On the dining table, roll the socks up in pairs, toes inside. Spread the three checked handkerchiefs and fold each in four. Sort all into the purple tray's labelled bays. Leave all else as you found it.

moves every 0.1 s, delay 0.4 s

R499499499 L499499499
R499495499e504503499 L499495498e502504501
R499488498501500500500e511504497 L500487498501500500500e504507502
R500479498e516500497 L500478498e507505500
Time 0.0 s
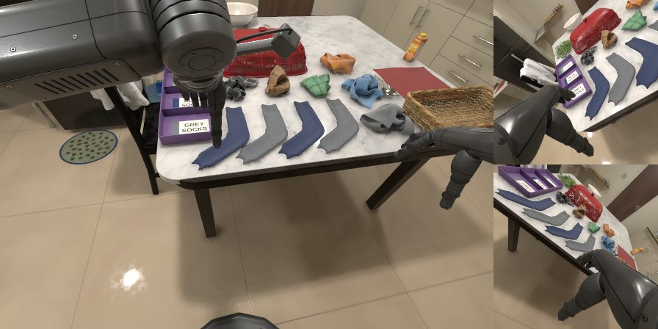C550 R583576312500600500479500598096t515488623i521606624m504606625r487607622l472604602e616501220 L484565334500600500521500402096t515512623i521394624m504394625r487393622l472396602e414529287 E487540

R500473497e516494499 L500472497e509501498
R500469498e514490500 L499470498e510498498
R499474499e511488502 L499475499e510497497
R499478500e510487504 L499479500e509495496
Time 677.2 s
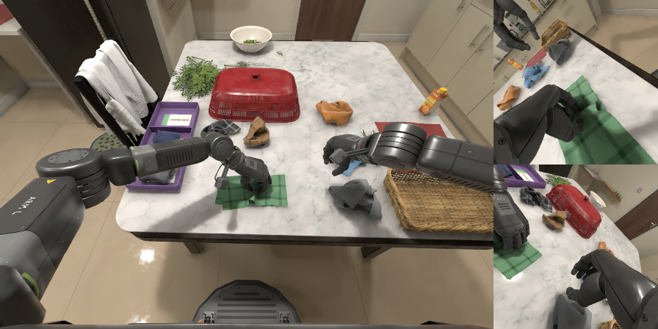C553 R558622342500600500480500598026t515527624i521568625m504568625r487568622l472570610e626560271 L505655343502600501400502504015t516467622i521437624m504435624r487438622l472436610e418583307 E500552

Lm500501501r500502500l500502500
Lm500500501r500501500l500501500
Lt500505501i500496501m500496501r500494500l500495500
Lt500509501i500491500m500491500r500488500l500491500
Lt500510501i500490500m500490500r501490500l499487500
Lt500509500i500491500m500492500r500490500l500491500
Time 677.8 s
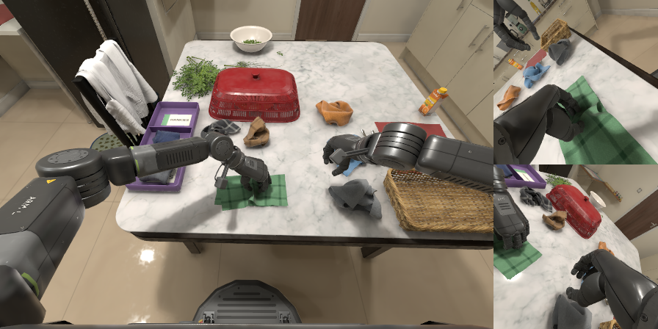C553 R558622342500600500479500598026t515527624i521568625m504568625r487568622l472570610e626560271 L505655343502600501400502504018t515470624i521437625m504436625r487441622l472439610e418583307 E500552

Lt500508500m500497500l500494499
Lt500508500i500499500
Lt500507501r500499500
Lt500507501i500498500m500498500r500498500l500497500
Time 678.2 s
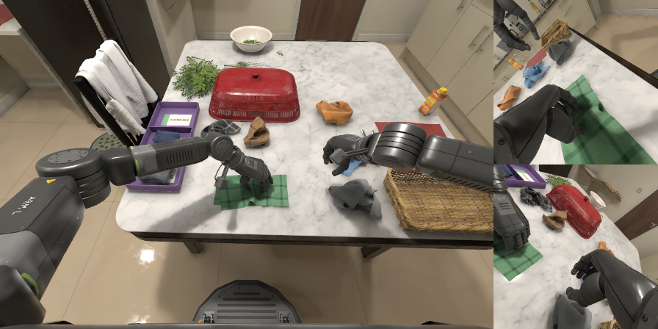C553 R558622342500600500479500598026t515527624i521568625m504568625r487568622l472570610e626560271 L505655343502600501400502504034t515476624i521427625m504426625r488429622l472426610e418583307 E500552

Lt500507501
L498502499t500508500i500497500m500497500r500497500l500497500
hold
Lt501507500i500497500m500497500r500497500l500497500
hold
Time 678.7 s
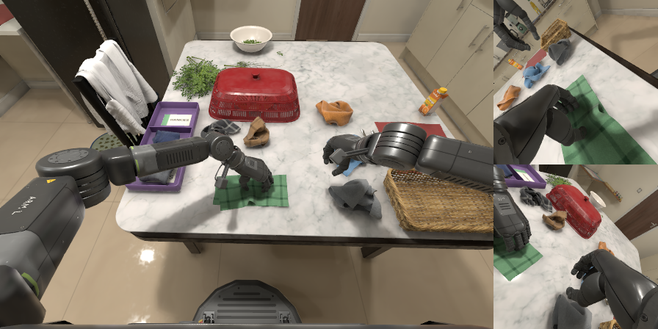C553 R558622342500600500480500598026t515527624i521568625m504568625r487568622l472570610e626560271 L505654343502600501400502504042t515482624i521425625m504425625r487424622l472422609e418583307 E500552

Lt501507500i500497500m500496500r500497500l501497500
hold
Lt501507500i500497500m500497500r500497500l500497500
Lm500497500
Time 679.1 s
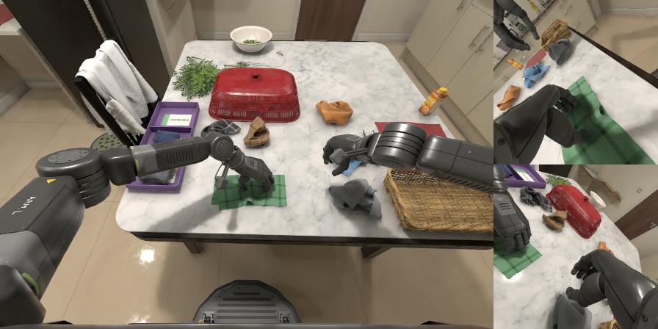C553 R558622342500600500480500598026t515527624i521568625m504568625r487568622l472570610e626560271 L505655343501600501400501504049t515487624i521422625m504422625r487421622l472419609e418583307 E500552

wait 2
Lt501503501
hold
Lt501502501
Lt500498500i500502500r500504500l500504500
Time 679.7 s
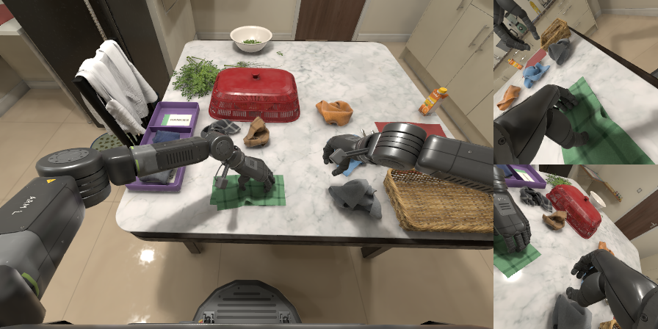C553 R558622342500600500479500598026t515527624i521568625m504568625r487568622l472570610e626560271 L505655343501600501400501504058t515491624i521418625m504417625r487417622l472415609e418583307 E500552

L499498499t500490499i500505500m500502500r500506500l500506500
L498495498t501482498i500509500m500505500r500505500
L497492496499500500500t501477497i500511499m500507499r500503500l500503500
L495491495t500505500i500495500m500499500r500496500l500496500
L494492493500499501500t499511501i500493500m500499500r500497500l500497500
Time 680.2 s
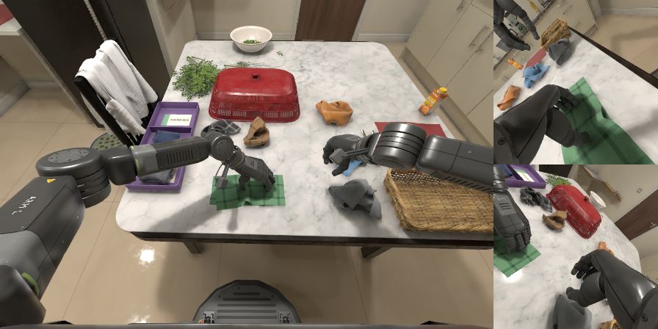C553 R558622342500600500480500598026t515527624i521568625m504568625r487568622l472570610e626560272 L505654343501600501400501504058t515491625i521419625m504417625r487420622l472418609e418583307 E500552

L492494488m500499501
L490495484500498501500t500502500i500501500m500503500r500502500l500502500
L488497483499497501500t500499500
L490499484i500502500m500502500l500502500
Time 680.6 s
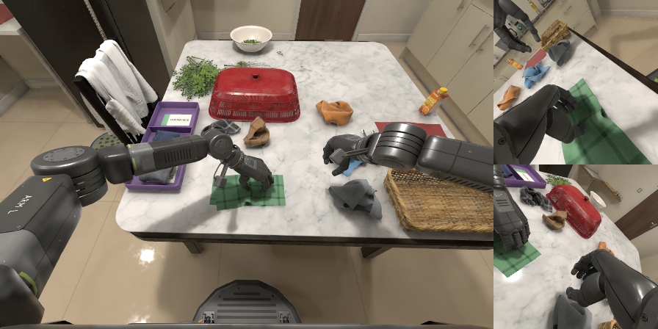C553 R558622342500600500479500598026t515527624i521568625m504568625r487568622l472570610e626560271 L504652342501600500400501504034t516474623i521427625m504422625r487422622l472420609e416582307 E500552

L493502488500499500500t500495500
L496505492t500500501r500501500
L497509495t500498500i500501500
L498511496t500501500
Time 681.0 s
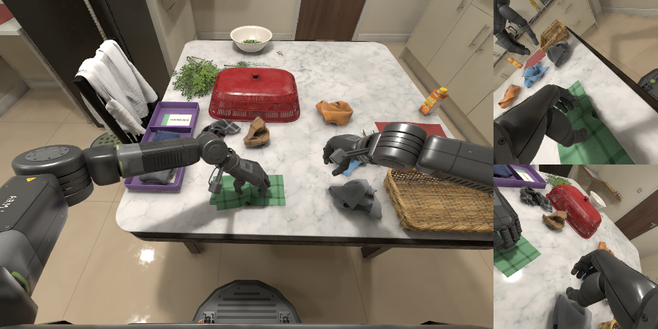C553 R558622342500600500480500598026t515527624i521568625m504568625r487568622l472570610e626560271 L500651337499600500400499501047t515484624i521422625m504422625r487422622l472420609e410580306 E500552

hold
L499501499
hold
hold
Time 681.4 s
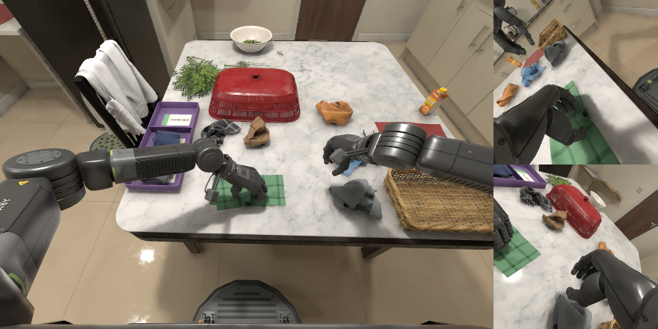C553 R558622342500600500480500598026t515527624i521568625m504568625r487568622l472570610e626560271 L498654333499600500400499501044t515482624i521423625m504423625r487423622l472420609e408582304 E500552

L499501499t500502500i500498501m500498501r500498500l500499500
hold
L499502499t500504500i501495500m500495500r500497500l500497500
Li501494500m500495500
Lm500495500
Li500495500
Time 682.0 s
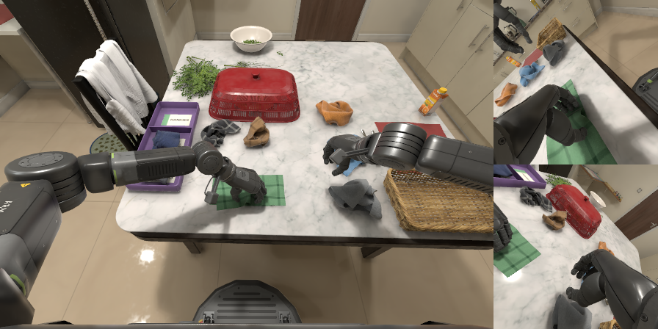C553 R558622342500600500480500598026t515527624i521568625m504568625r487568622l472570610e626560271 L498654333499600500400499501045t515483624i521424625m504423625r487422622l472420609e408582304 E500552

Lt500503500i500493500m500495500r500497500l501498500
Lt500504500
Lm500495501r500498500
Lt501503500m500497501
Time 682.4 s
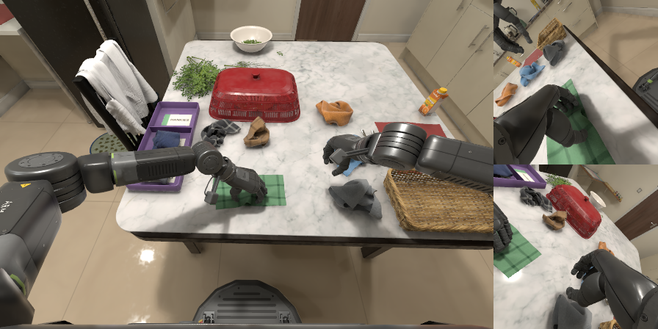C553 R558622342500600500480500598026t515527624i521568625m504568625r487568622l472570610e626560271 L498654333500600500400500501051t515486624i521421625m504419625r487420622l472417609e408582304 E500552

Lt501504500i500495500m500495501r500498500l500498500
hold
Lt500505500i500494500m500494501r500497500l500497500
Lt500502500m500494501
Lt500502500i500495500m500493501r500496500l500497500
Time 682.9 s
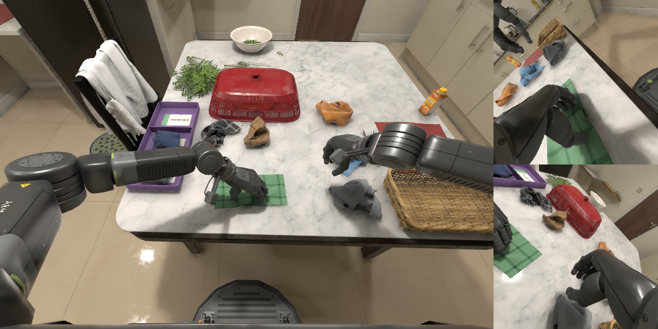C553 R558622342500600500479500598026t515527624i521568625m504568625r487568622l472570610e626560271 L498654333500600500400500501059t515490624i521416625m504416625r487417622l473415609e408582304 E500552

Lm500493501
Lt500503500m500492500r500496500l500497499
Li500501500m500493500
Li500502500
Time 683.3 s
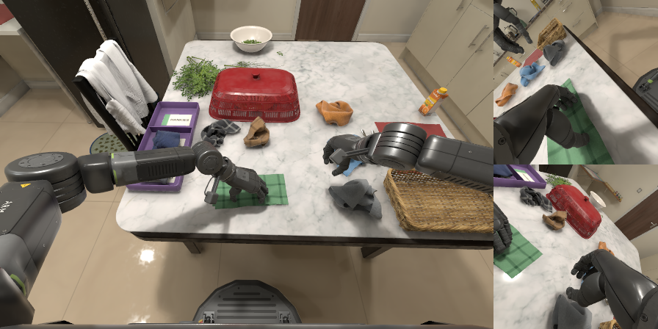C553 R558622342500600500479500598026t515527624i521568625m504568625r487568622l472570610e626560271 L498654333500600500400500501067t515494624i521410625m504413625r487414622l473412609e408582304 E500552

hold
Li500502500m499497501
hold
Li500502500
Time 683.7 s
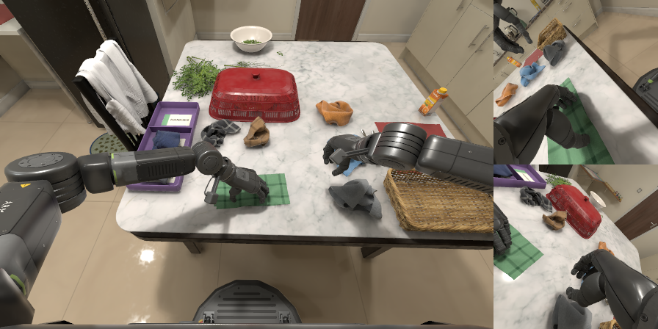C553 R558622342500600500480500598026t515527624i521568625m504568625r487568622l472570610e626560271 L498655333500600500400500500073t515496624i521408625m504408625r487410622l473411609e408582304 E500552

L499502499m500498501
L500496500i500500501r500499500l499496499
L500490502500499501500i500499500
L501486504500499501500t500501500
L501486507500499501500m500502500
L502489510500499500500t500502500i500498500m500502499r500498500l500499499
L503493516
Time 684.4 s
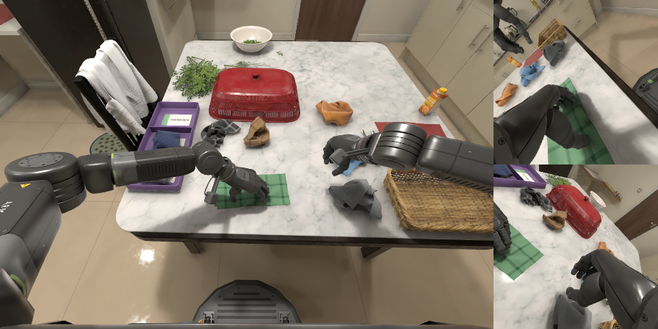C553 R558622342500600500480500598026t515527624i521568625m504568625r487568622l472570610e626560271 L498654333500600500400500501073t515497624i521410625m504407626r487409622l473410609e408582304 E500552

L504496522500499500500t500502500i500498500m500499500l500498499
L504497528500499500500m500499500l501500500
L504498529t500502500i500498500m500498500r500498500
L503499525500499500500
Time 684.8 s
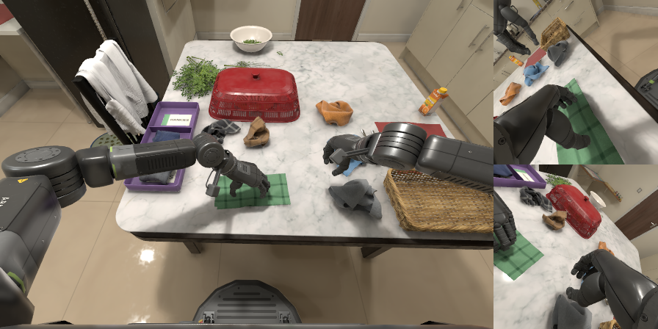C553 R558622342500600500480500598026t515527624i521568625m504568625r487568622l472570610e626560271 L499649336499600500400499499074t515498624i521409625m504407626r487408622l472407608e409580305 E500552

L503500518
L501501511
L500504507
L500508504
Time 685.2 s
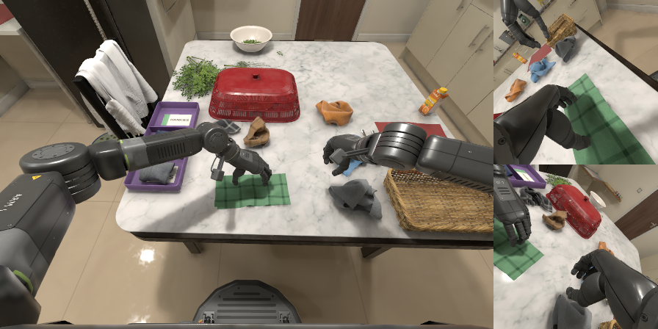C553 R558622342500600500480500598026t515527624i521568625m504568625r487568622l472570610e626560271 L501648347499600499400499498078t515500624i521407625m504406625r487406622l473406607e415580308 E500552

L500511503e507503500
L500513502
L499511501
L499506499
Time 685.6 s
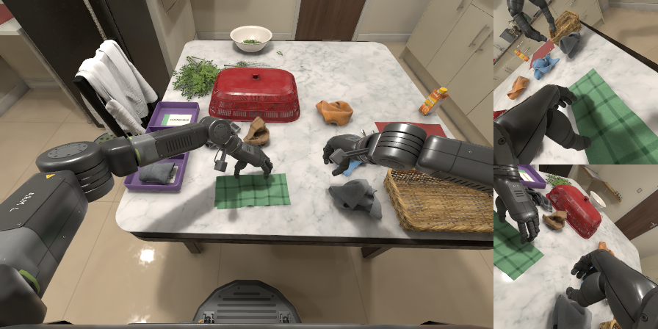C553 R558622342500600500479500598026t515527624i521568625m504568625r487568622l472570610e626560271 L502650353499600499400499497080t515500624i521406625m504406625r487405622l473407607e421582309 E500552

hold
hold
hold
L498502499500500500500
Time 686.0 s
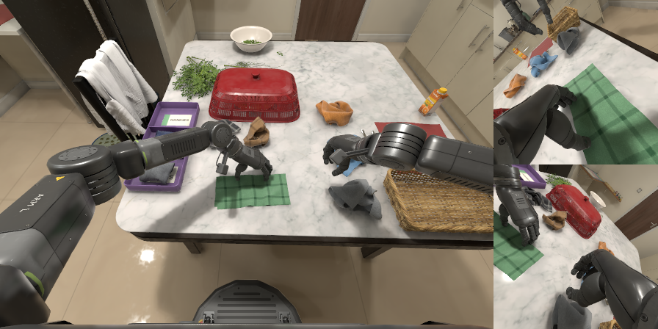C553 R558622342500600500480500598026t515527624i521568625m504568625r487568622l472570610e626560271 L502655354499600499400499497080t515500624i521406625m504406625r487405622l473407607e422583308 E500552

L498502499501500499500
L498502499501500498500t500497500i500502500m500501500r501504500l499502501
Lt500490501i500505501m500503501r501507500l499503502
L498502499t500483501i499509501m500505500
Lt500482500i500508500m500505500r500504500l500503501
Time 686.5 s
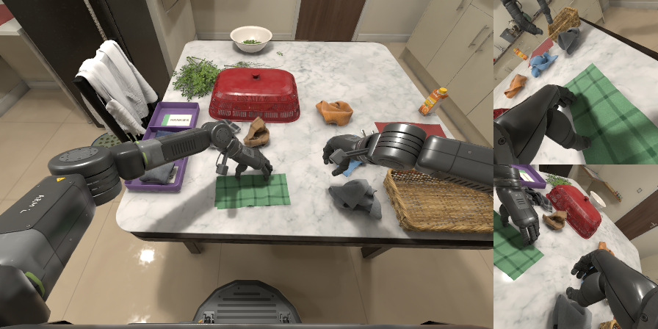C553 R558622342500600500479500598026t515527624i521568625m504568625r487568622l472570610e626560271 L502655354500600500400500497079t515501624i521406625m504406625r487405622l473407607e422584308 E500552

L499503499t501478499i500510500m500506500
Lt501480498i500509500m500507500r500504500l500503500
Lt501486498i500509499m500508499r500508500l500506499
L499502498t501494499i500508499m500509500r500512500l500509499
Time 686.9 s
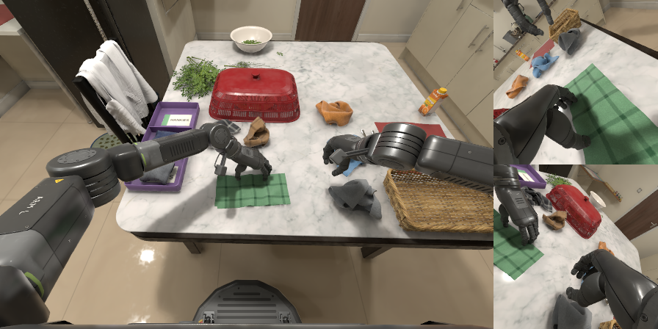C553 R558622342500600500479500598026t515527624i521568625m504568625r487568622l472570610e626560272 L502655355501600501400501497068t515494625i521412626m504410625r488412622l472410609e422584308 E500552

Lt501500500i500506499m500506500r500509500l499505499
Lt500507501i500499500m500501500r500501500l499499500
Lt500514501i500493500m500495500r500493500l500495500
Lt499516501i500492500m500494500r500492500l501494500
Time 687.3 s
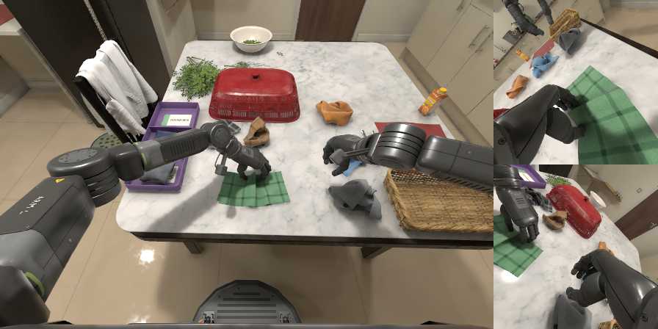C553 R558622342500600500479500598026t515527624i521568625m504568625r487568622l472570610e626560271 L503655355502600500400502497038t515474623i521421625m504419625r488418622l473419611e422584308 E500552

Lt500516501i500493500l500494499
Lt500513500i500497500
Lt500510500
Lt500508500r500499500
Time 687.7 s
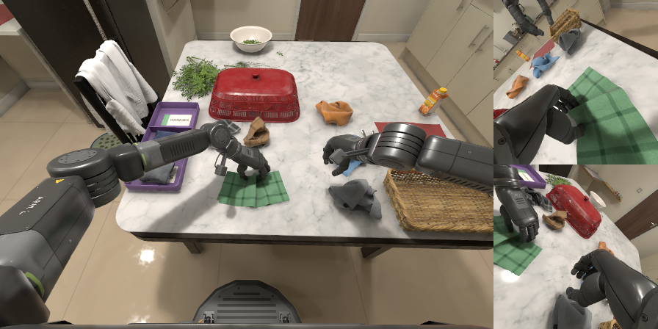C553 R558622342500600500480500598026t515527624i521568625m504568625r487568622l472570610e626560271 L503655354502600500400502497040t515477623i521422625m504421625r488421622l472419610e422584308 E500552

L497502499t501497500i500502500r500504500l500505500
Lt501487500i500505500m500502500r500506500l500506500
Lt501477498i500510500m500504500
L499503498t502472496i500512499m500506499
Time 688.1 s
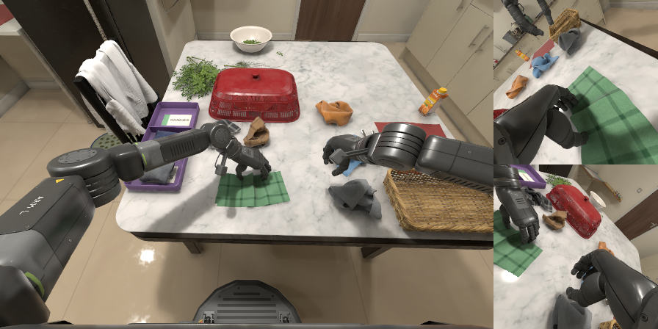C553 R558622342500600500479500598026t515527624i521568625m504568625r487568622l472570610e626560271 L502655354501600500400501497060t515492624i521416625m504417625r488416622l472414609e422584308 E500552

Lt502475495i500513498m500508499r500504500l500504500
L498502498t501489498i500510499m500508500r500507500l500507500
Lt500499500i500505500m500505500r500505500
L497502499t499509503i500498501m500500501r500501500l500501500
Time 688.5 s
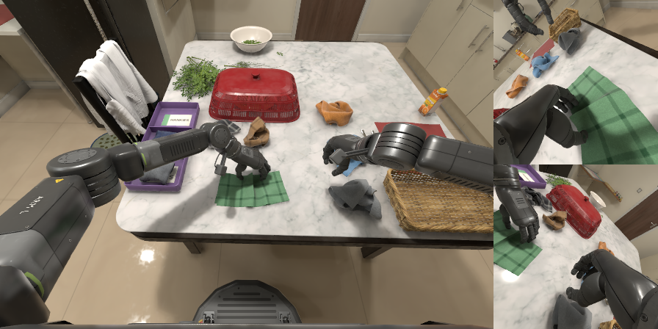C553 R558622342500600500479500598026t515527624i521568625m504568625r487568622l472570610e626560272 L502655355501600501400501497042t515479623i521422625m504420625r488422622l472419609e422584308 E500552

L498502499t499516504i500493501m500497501r500497500l500497500
Lt499517503i500492501m500496501r500496500l500496500
Lt499516502i500492501
Lt499515502i500495501m499497501
